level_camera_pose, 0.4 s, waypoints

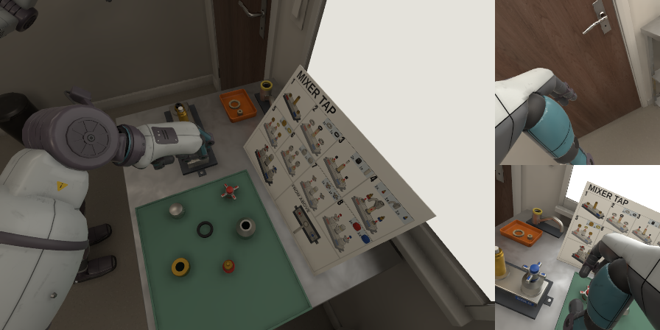R -134 452 294, -6 98 20, 93 -2 38, 27, tips 24 26 133, 24 93 140, 9 54 91. L -436 413 995, 0 100 0, -91 0 -41, 119, tips 22 14 152, 30 -130 154, 6 -130 154. Base. Camera 618, 2 85 52, 100 -2 0
R466613323494598520593498538027t500500500i500500500m500500500 L391603499500600500409500459119t500500500i500500500m500500500 B500500500

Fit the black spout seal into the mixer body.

R474624300491596526593499538029t500498501i501500498m500501502
